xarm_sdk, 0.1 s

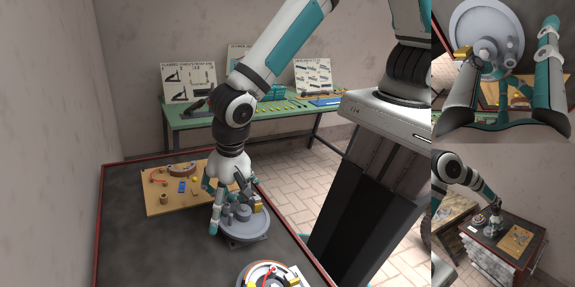R 592 -26 68, -6 -4 -100, 46 -89 1, 7, tips 0 -11 132, 95 -31 143, 7 10 133, -6 10 133, -95 -31 143. Base. Camera 811 324 476, -39 -76 -52, -90 43 5
arm.set_servo_cartesian([591.6, -26.4, 68.1, 179.4, 4.1, 27.1])
arm.set_gripper_position(38)
arm.move_thumb(0.0, -10.9, 132.1)
arm.move_index(94.5, -30.6, 143.5)
arm.move_middle(6.7, 10.1, 132.7)
arm.move_ring(-6.5, 9.8, 133.1)
arm.move_little(-94.9, -31.0, 143.2)
base.move(0.0, 0.0, 0.0)

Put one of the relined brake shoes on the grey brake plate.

arm.set_servo_cartesian([591.5, -26.1, 62.7, 179.5, 4.1, 27.1])
arm.set_gripper_position(0)
arm.move_thumb(0.0, -3.2, 125.6)
arm.move_index(99.1, -32.0, 139.6)
arm.move_middle(0.9, 2.1, 125.3)
arm.move_ring(-2.0, 1.8, 126.2)
arm.move_little(-98.9, -32.5, 140.5)
base.move(-0.3, 0.1, 0.0)
